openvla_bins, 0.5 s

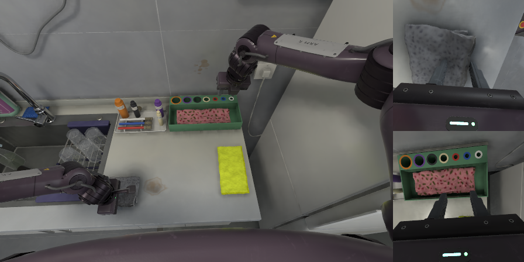R 121 -153 755, -8 24 97, 100 -1 9, 45. L -297 270 723, -1 48 87, 6 87 -48, 44. Base. Camera 767, 0 -56 -83

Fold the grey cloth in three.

128 128 128 128 128 128 104 128 125 128 118 128 128 75 128 128 128
